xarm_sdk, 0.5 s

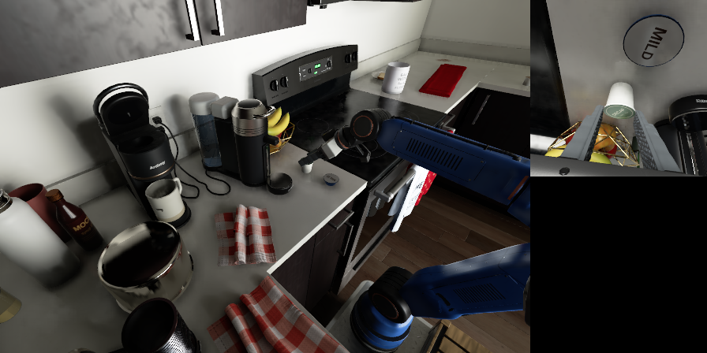R 712 -72 53, 69 9 -71, -13 99 0, 48. Camera 266 524 574, 58 -51 -63, -68 -73 -4
arm.set_servo_cartesian([711.7, -72.0, 53.0, -179.9, 44.4, -172.7])
arm.set_gripper_position(317)

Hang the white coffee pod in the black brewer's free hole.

arm.set_servo_cartesian([681.8, -60.4, 100.6, -180.0, 44.3, -172.7])
arm.set_gripper_position(299)
